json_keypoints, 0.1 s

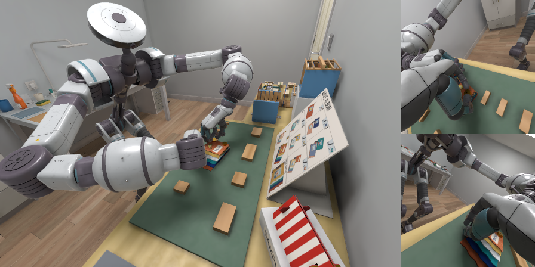R 635 -97 36, -24 34 -91, -51 75 42, 4, tips 22 46 153, 29 71 155, 6 70 154. L 667 10 44, 2 5 -100, 39 92 5, 6, tips 22 -38 133, 28 -74 136, 9 -55 79. Camera 1048 -541 506, -54 65 -53, 80 60 -7
{"right": {"points": [663.7, -137.9, 145.1, 640.7, -106.1, 31.1, 628.5, -88.2, 41.0], "thumb": [21.7, 46.1, 153.3], "index": [29.4, 70.6, 154.6], "middle": [5.8, 70.1, 154.1]}, "left": {"points": [664.1, 4.3, 163.9, 671.8, 22.1, 44.8, 661.6, -2.0, 43.4], "thumb": [22.2, -38.0, 133.4], "index": [28.2, -73.8, 136.0], "middle": [8.8, -55.3, 79.5]}}

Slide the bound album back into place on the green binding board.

{"right": {"points": [663.9, -138.0, 145.2, 640.9, -106.4, 31.0, 628.6, -88.2, 41.2], "thumb": [21.4, 45.9, 153.4], "index": [29.4, 70.1, 154.7], "middle": [5.8, 70.4, 154.8]}, "left": {"points": [664.2, 4.3, 170.9, 672.4, 23.3, 51.9, 661.2, -3.2, 50.4], "thumb": [22.2, -36.2, 133.4], "index": [28.1, -75.2, 136.0], "middle": [8.8, -55.3, 79.4]}}
